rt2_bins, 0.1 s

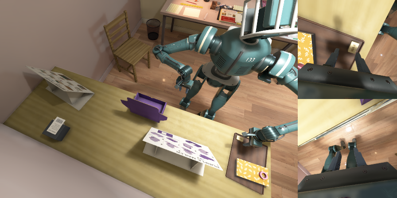R 297 -190 130, 1 15 -99, -1 -99 -15, 39. L 396 327 69, 2 0 -100, -98 -21 -2, 50. Base. Camera 866 -125 1007, -38 -25 -89, -53 85 -2

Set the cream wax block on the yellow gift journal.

0 128 128 128 128 128 128 164 127 126 128 128 128 124 145 128 128 128
